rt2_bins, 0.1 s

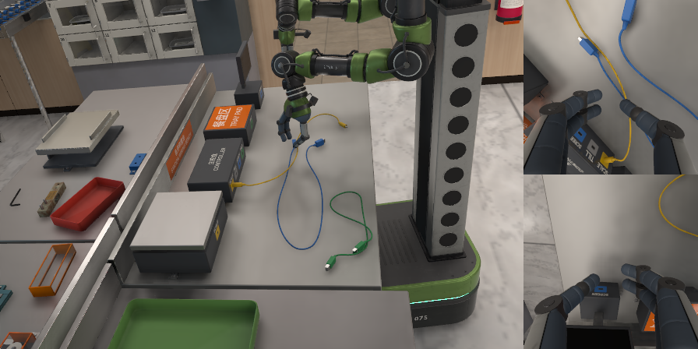R 356 -295 153, 8 0 -100, 1 100 0, 29, tips 0 -24 145, 12 23 146, -12 23 146. L 381 110 80, 26 -12 -96, -59 77 -25, 24, tips 0 21 145, 12 -20 146, -12 -20 146. Base. Camera 400 1439 866, 6 -83 -56, -99 3 -14

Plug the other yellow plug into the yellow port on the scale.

0 128 128 128 128 128 128 195 128 128 128 128 128 128 128 128 128 118 119 127 120 130 152 206 128 128 128 128 128 128 128 128 128 128 128 128
